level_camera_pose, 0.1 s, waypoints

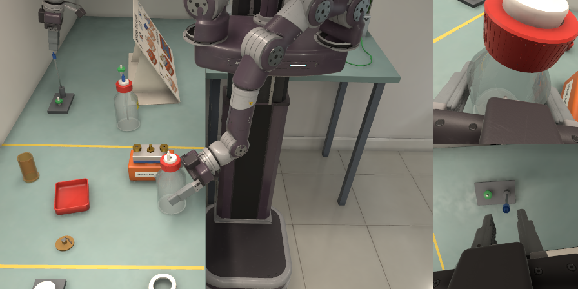R -530 666 1342, -18 98 -3, -17 0 99, 32. L -104 817 816, -82 38 -43, -47 0 89, 84. Base. Camera 888, 2 63 78, 100 -4 0
R368667586482598497483500599032 L474704454418538457453500589084 B500500500

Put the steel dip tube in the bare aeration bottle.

R368669585 L474704454418538457453499588074
